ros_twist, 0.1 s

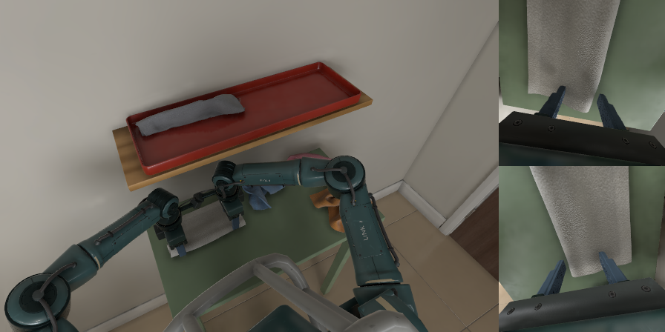R 528 -112 37, 0 -1 -100, 100 1 0, 62. L 516 62 36, 0 0 -100, -100 0 0, 60. Base. Camera 53 44 836, 60 -29 -75, -44 -90 -1

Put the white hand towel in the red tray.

right_twist: {linear: {x: 0.002, y: 0.000, z: -0.058}, angular: {x: 0.00, y: 0.00, z: 0.00}}
right_gripper: {position: 0.067}
left_twist: {linear: {x: -0.001, y: 0.002, z: -0.056}, angular: {x: 0.00, y: 0.00, z: 0.00}}
left_gripper: {position: 0.060}
cmd_vel: {linear: {x: 0.000, y: 0.000}, angular: {z: 0.00}}
